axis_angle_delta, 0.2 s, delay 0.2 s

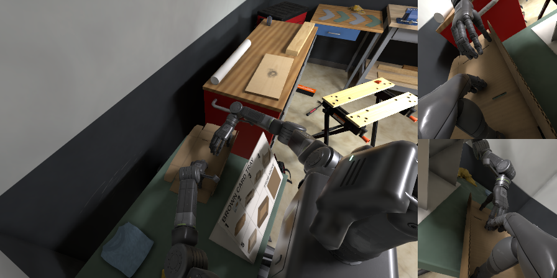R 413 -410 849, 1 38 -93, 17 91 37, 96, tips 15 -13 123, 21 106 124, 4 106 125, -13 107 122, -28 104 102. L 440 -237 816, 1 -2 -100, -24 97 -3, 96, tips 16 9 123, 21 -105 124, 4 -108 125, -12 -106 122, -28 -105 102. Base. Camera 167 184 1689, 31 -57 -76, -89 -46 -2

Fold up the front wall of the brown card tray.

right position: -1.8 -0.3 -0.1; thumb: 0.0 0.1 0.0; index: 0.0 0.0 0.0; ring: 0.0 0.0 0.0
left position: 0.0 0.2 -0.4; rotation: 0.94 0.34 0.02 0.8; gripper: 9.5; thumb: 0.0 -0.2 0.1; index: 0.0 0.0 0.0; middle: 0.1 0.7 0.1; ring: 0.0 0.0 0.0; little: 0.1 0.0 0.0
base: 0.0 0.0 0.0
